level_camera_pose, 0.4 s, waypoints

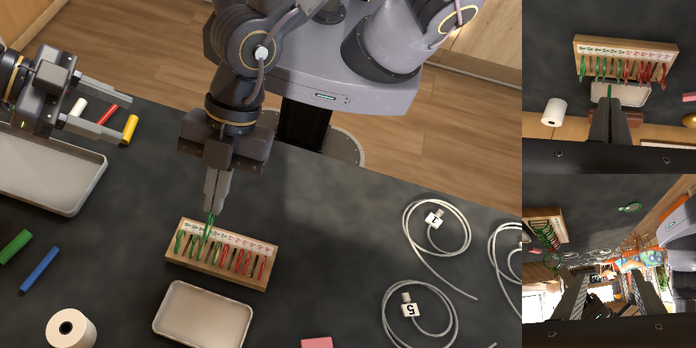R -167 495 395, 87 50 -2, 7 -9 99, 50. L -27 535 287, -15 87 -47, 96 1 -29, 1. Camera 659, 6 84 53, 100 -7 0
R458624349587550498507491599050 L493634322485587453596501471001

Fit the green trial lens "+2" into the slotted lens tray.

R458624349587550499507491599050 L493644320485586452596500471000
